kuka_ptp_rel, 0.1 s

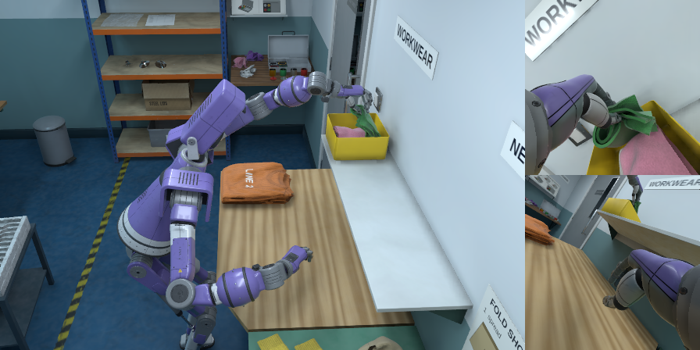R joints 18 53 15 110 110 -53 -55, 464 -273 953, 37 44 -82, 52 63 57, 28, tips 15 25 125, 21 69 125, 4 68 125, -13 69 122. L joints 141 23 -76 55 57 -62 35, 746 150 1344, 53 0 -85, -85 0 -53, 1, tips 18 -38 125, 22 -56 127, 9 -52 126, -12 -78 122. Torso joints 416. Base. Camera 262 -1467 2141, 4 83 -56, 100 -5 1

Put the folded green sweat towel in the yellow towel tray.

L: PTP_REL {A1 0.05, A2 0.07, A3 0.18, A4 0.09, A5 0.73, A6 -1.03, A7 -0.21}
L: GRIP(0.0)
